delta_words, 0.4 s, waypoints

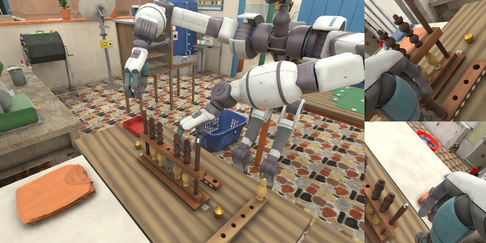R -175 318 818, -2 100 -1, -37 -2 -93, 29, tips 22 34 152, 34 83 154, 9 84 154. L 30 515 717, -7 99 -8, 96 9 27, 31, tips 21 -33 153, 34 -83 154, 9 -85 154. Base. Camera 623, 0 49 87, 100 0 0

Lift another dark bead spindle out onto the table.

R right 60 near 86 tipnear 2 tipleft 3 open 5t500497500i500501501m501501500 L left 3 up 130 near 27 tipaway 0 open 3t500502500i500498500m500500500 B500500500
